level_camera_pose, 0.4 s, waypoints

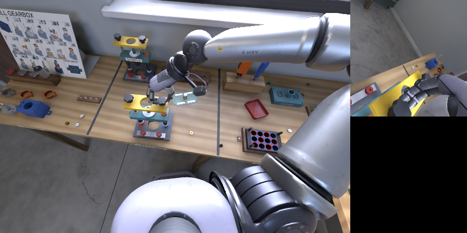R -44 383 258, 0 100 0, -99 0 -11, 26, tips 13 19 104, 20 58 105, 5 58 105, -9 36 47. Base. Head -6 63. Camera 615, 0 89 45, 100 0 0
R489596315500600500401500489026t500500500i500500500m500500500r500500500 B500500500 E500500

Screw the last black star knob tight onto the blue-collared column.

R489596314500600500401500489034t500496500i500505500m500505500 E500499
